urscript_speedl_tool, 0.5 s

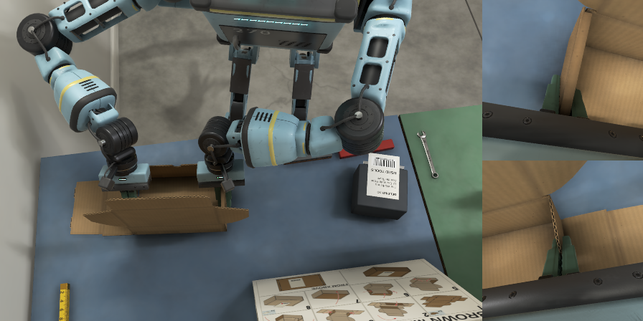R -300 1058 318, 2 80 -60, -100 0 -4, 2. L -71 1074 342, 3 89 -45, -100 1 -5, 10. Base. Camera 1098, -2 92 39, 100 3 0

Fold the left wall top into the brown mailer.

speedl(in_tool([0.001, -0.001, -0.001, 0.00, 0.00, 0.00]), a=5) # right
rq_move(215) # right
speedl(in_tool([0.000, 0.000, 0.000, 0.00, 0.00, 0.00]), a=5) # left
rq_move(238) # left
set_base([0.000, 0.000, 0.000])
